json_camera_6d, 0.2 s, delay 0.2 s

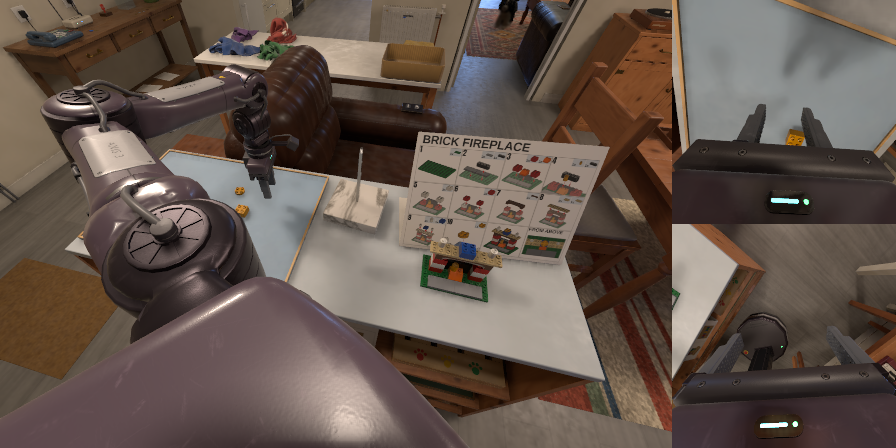R 516 238 169, 4 63 78, 51 66 -56, 110. L -190 -104 794, 1 64 77, -5 76 -64, 46. Base. Head 54 50. Camera 635, 0 -63 -77
{"right": {"position": [0.516, 0.238, 0.169], "rotation": [0.860, -0.417, 0.294, 0.509, 0.657, -0.556], "gripper": 0.110}, "left": {"position": [-0.190, -0.104, 0.794], "rotation": [0.998, 0.035, -0.042, -0.054, 0.764, -0.642], "gripper": 0.046}, "base": [0.000, 0.000, 0.000], "head": [0.941, 0.881]}

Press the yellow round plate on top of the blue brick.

{"right": {"position": [0.517, 0.238, 0.169], "rotation": [0.860, -0.417, 0.295, 0.509, 0.657, -0.556], "gripper": 0.110}, "left": {"position": [-0.278, -0.135, 0.832], "rotation": [1.000, 0.014, -0.015, -0.021, 0.768, -0.640], "gripper": 0.046}, "base": [0.000, 0.000, 0.000], "head": [0.940, 0.880]}
